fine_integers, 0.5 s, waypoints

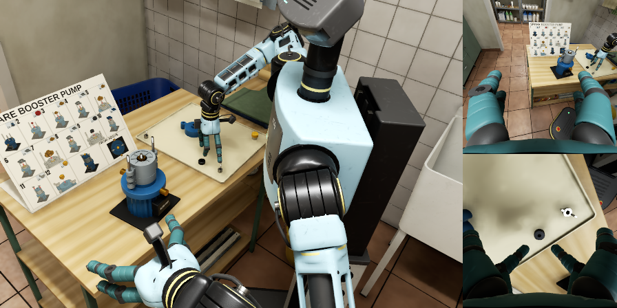R 284 -371 854, 0 0 -100, -32 95 0, 112, tips 19 -92 116, 19 87 119, -19 27 131, -19 -26 131. L 339 334 1183, 59 -68 -43, -73 -68 8, 112, tips 19 66 131, 19 -66 131, -19 -66 131, -19 66 131. Base. Camera 220 686 1670, -1 -78 -62, -100 -4 8
28361,-37103,85359,-5145,30971,-61,11170,1851,-9155,11559,1857,8720,11864,-1857,2676,13118,-1857,-2599,13061,33881,33381,118273,21423,-8636,13016,11170,1857,6612,13103,1857,-6615,13100,-1857,-6615,13100,-1857,6615,13100,0,0,0

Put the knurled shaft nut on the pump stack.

28691,-37098,83647,-5143,30968,-58,11170,1843,-9174,11542,1857,9209,11505,-1857,2701,13118,-1857,-2629,13065,33855,33386,118279,21419,-8640,13026,11170,1857,6612,13103,1857,-6616,13100,-1857,-6616,13100,-1857,6615,13100,4,11,2
